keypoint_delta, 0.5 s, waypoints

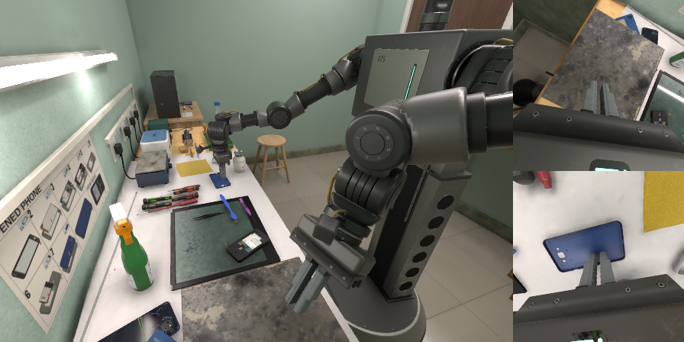R -150 508 898, 1 100 1, -39 0 92, 8. L 63 346 220, -48 82 -32, -56 0 83, 8. Camera 521, 0 48 88, 100 0 0

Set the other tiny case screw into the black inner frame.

R499500500500500504504501496 L500500500497500504502500496
